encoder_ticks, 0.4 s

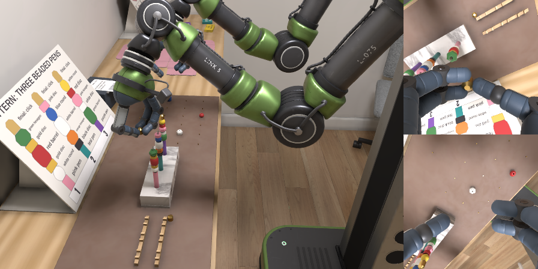R joints -9 17 111 20 -93 156, 572 -109 205, 0 0 -100, -76 -64 0, 45, tips 0 -31 129, 12 30 131, -12 30 131. L joints -7 23 105 -37 -104 -133, 594 223 222, 1 0 -100, 55 84 0, 2, tips 0 10 129, 12 -8 131, -12 -10 131. Torso joints 650. Base. Camera 423 858 666, 5 -82 -57, -100 -6 0
1950,2246,3313,2273,994,3820,45,0,-31,129,12,30,131,-12,30,131,1969,2312,3247,1631,860,532,2,0,10,129,12,-8,131,-12,-10,131,650,0,0,2048

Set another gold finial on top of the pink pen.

1950,2246,3312,2273,995,3820,45,0,-32,129,12,30,130,-12,30,131,1929,2274,3265,1649,893,518,0,0,8,129,12,-8,130,-12,-8,130,650,0,0,2048
